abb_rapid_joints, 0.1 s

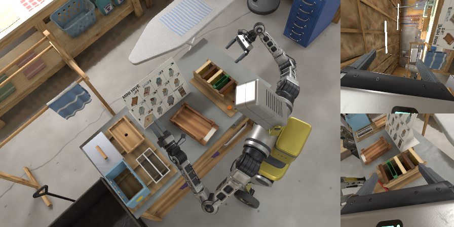R joints 17 53 22 98 -84 97 -44, 438 -382 1074, 45 64 -62, 82 -57 0, 110. L joints 16 48 -3 119 34 -14 99, 540 273 1213, 88 -34 33, 38 9 -92, 110. Torso joints 436. Base. Camera 2 574 2486, 35 -28 -89, -83 -53 -16
T_ROB_R: MoveAbsJ [17.4,53.1,22.3,97.6,-84.5,97.3,-44.2], vmax, fine, tool0;
T_ROB_R: g_MoveTo 110.0;
T_ROB_L: MoveAbsJ [16.3,47.8,-2.7,118.9,33.9,-13.8,98.9], vmax, fine, tool0;
T_ROB_L: g_MoveTo 110.0;
Set_torso [435.8];
Set_base [0.0,0.0,0.0];

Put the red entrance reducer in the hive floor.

T_ROB_R: MoveAbsJ [17.5,53.1,22.2,97.5,-84.4,97.4,-44.2], vmax, fine, tool0;
T_ROB_L: MoveAbsJ [20.3,44.2,-9.8,117.7,17.8,-7.2,92.8], vmax, fine, tool0;
